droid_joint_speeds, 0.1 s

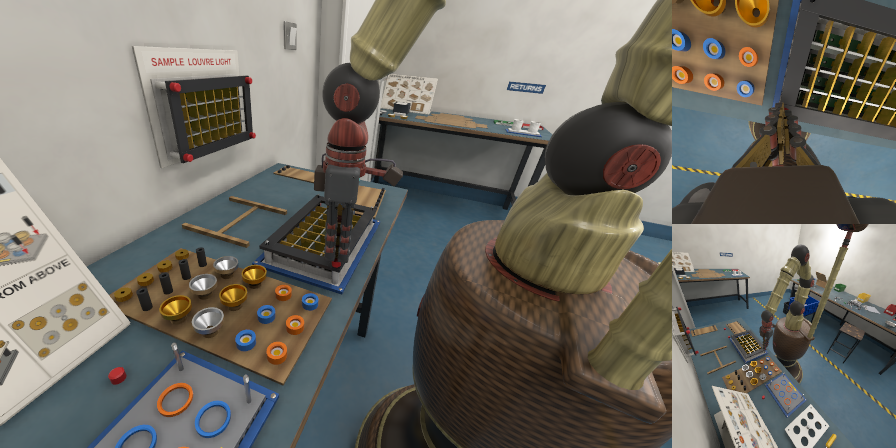R joints -19 -11 43 119 0 28 -5, 362 116 81, 0 0 -100, 41 -91 0, 0. Torso joints 136. Base. Camera 149 530 412, 41 -76 -50, -86 -50 7

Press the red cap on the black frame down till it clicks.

[0.02, 0.09, 0.07, -0.05, 0.00, -0.11, -0.02, 1.00, -0.001, 0.000, 0.000, 0.00]
